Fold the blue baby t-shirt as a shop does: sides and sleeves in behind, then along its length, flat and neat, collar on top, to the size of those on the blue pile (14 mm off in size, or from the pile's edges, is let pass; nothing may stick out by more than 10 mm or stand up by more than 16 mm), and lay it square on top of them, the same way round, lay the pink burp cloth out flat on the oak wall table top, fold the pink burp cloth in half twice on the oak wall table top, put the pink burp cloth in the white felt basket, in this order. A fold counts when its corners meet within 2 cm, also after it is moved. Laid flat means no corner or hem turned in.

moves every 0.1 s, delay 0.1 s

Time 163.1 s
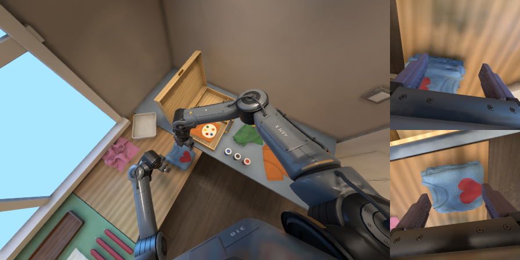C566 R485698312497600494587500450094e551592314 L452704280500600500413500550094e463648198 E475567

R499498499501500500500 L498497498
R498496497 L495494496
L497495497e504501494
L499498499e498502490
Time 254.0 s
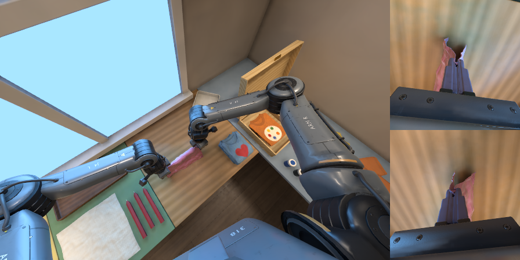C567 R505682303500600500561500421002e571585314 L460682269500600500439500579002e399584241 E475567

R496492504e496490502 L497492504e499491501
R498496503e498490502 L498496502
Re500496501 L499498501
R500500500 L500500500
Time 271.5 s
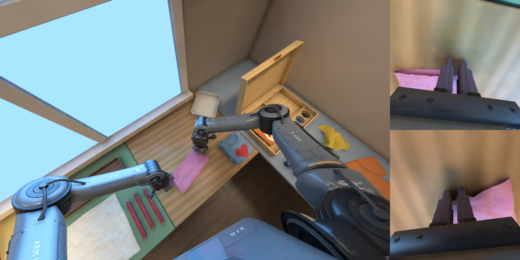C567 R508711304500600500561500420013e574608305 L461711255500600500439500580013e403596240 E475567

R502502499
R502499499 L501497500
R502495499 L501491500
R500491500500499500500 L502485503500499500500
R499488501500498500500 L504483508500498500500
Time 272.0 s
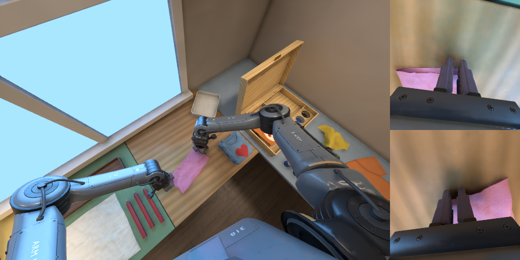C567 R509709303500600500561500420014e575607306 L462708255500600500439500579013e403594241 E475567

R499486500500497500500 L509483515500496500500
R499487499500495500500 L515484521500495500500
R499489499500493500500 L518487526500495500500
R498490498500493500500 L519492528500495500500e521496517
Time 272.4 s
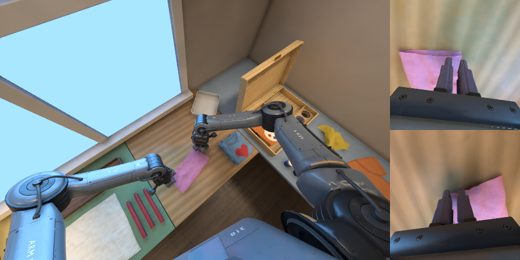C567 R508704303500600500566500424014e575605307 L467701262500600500434500576013e407592246 E475567

R498491498500493500500 L518496527500495500500
R499493497500493500500 L517497526500495500500
R499495497500494500500 L517498523500495500500
R499496497500495500500 L516499522500495500500
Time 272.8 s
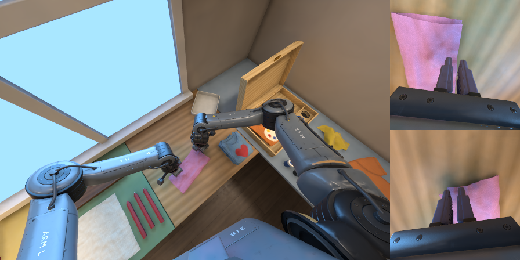C567 R507701302500600500573500431014e575603308 L474699273500600500430500571013e414592250 E475567

R500497497500495500500 L513500520500495500500
R500498497500496500500 L511500517500496500500
R500499498500497500500 L507500511
L503500505
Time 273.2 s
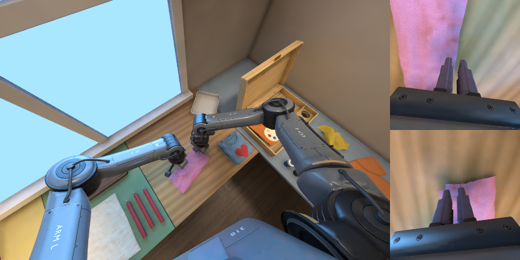C567 R507699301500600500578501437014e575602308 L480699282500600500424500565013e423593254 E475567

hold
hold
R498500503499497500500 L497500496
R495501507500493500503 L495499492
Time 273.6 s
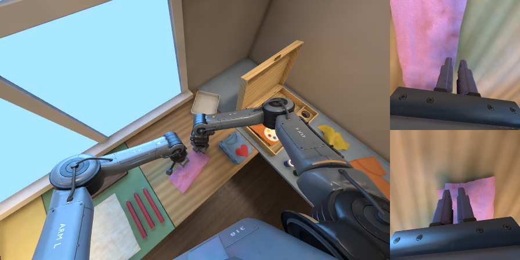C567 R507699301500600500578500438014e575602308 L481699283500600500424500566013e423593255 E475567

R491501509500491500500 L492499490
R491502509500489500504 L491499488500501500500e490496497
R492504510500487500500 L490499486
R493505510500486500500 L490499485500501500500
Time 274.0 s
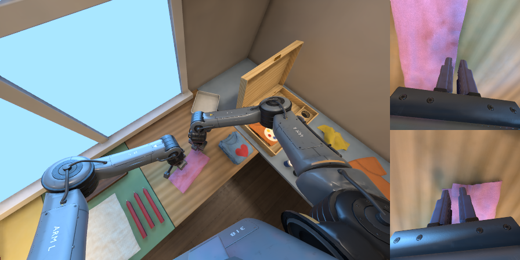C567 R504700305500600500587500451018e571602309 L477699278500600500425500566013e418592252 E475567

R493506508500485500500 L489499484
R495508505500486500503 L489499484500501500500
R497510504500487500500 L490499486
R498511502500488500500 L492499487500501500500
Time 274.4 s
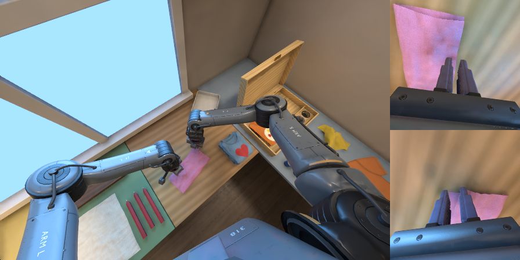C567 R500701312500600500596500472021e565600313 L471696274500600500425500567013e410589252 E475567

R499513501500492500500 L493500489
R500515500 L494500491
R500510499500499500500 L497500495
R500503500
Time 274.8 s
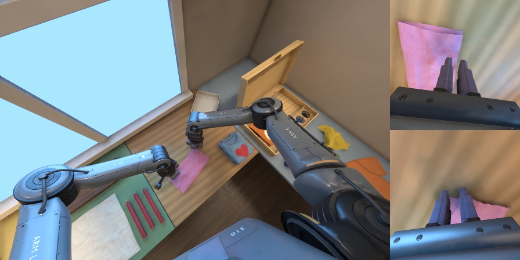C567 R499706312500600499598500481021e564601312 L468696270500600500426500567013e408589250 E475567

hold
hold
R500503500
R500506499
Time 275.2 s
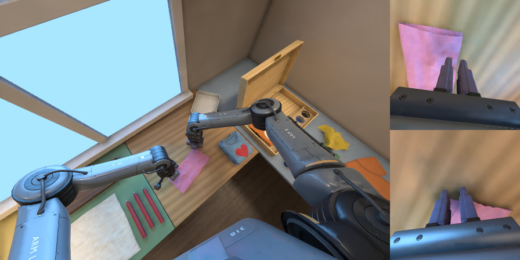C567 R499707312500600500598500482021e563602312 L468696270500600500426500567013e407589250 E475567

hold
hold
hold
hold
R500501500
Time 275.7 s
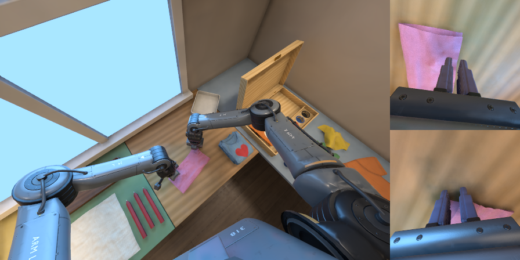C567 R499708312500600500598500482021e563602312 L468696270500600500426500567013e407589250 E475567

R500502500
hold
R500501500500500500497
R499501500
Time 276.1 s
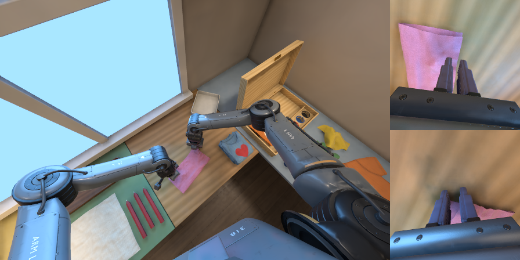C567 R499709312500600500598500482021e563603312 L468696270500600500426500567013e407589250 E475567

R498501500500500500493
R497501500
R497502500
R496502501
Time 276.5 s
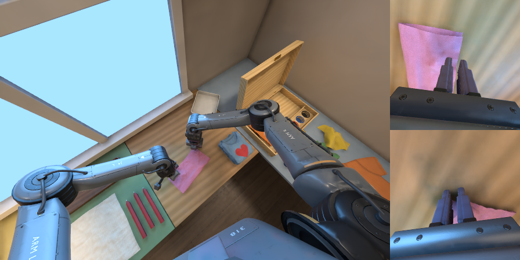C567 R499709312500600499598500482014e562603311 L468696270500600500426500567013e407589250 E475567

R496501501501500500493
R495501501501500500493
R497501500500500500495
R498502500
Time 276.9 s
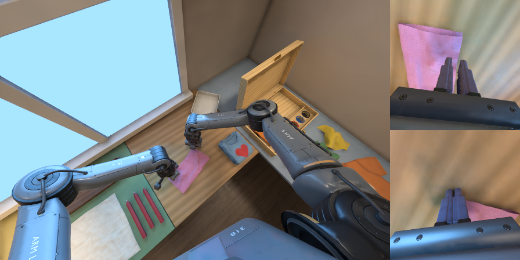C567 R497709313501600500598499482000e561603311 L468696270500600500426500567013e407589250 E475567

R498501500
hold
hold
hold
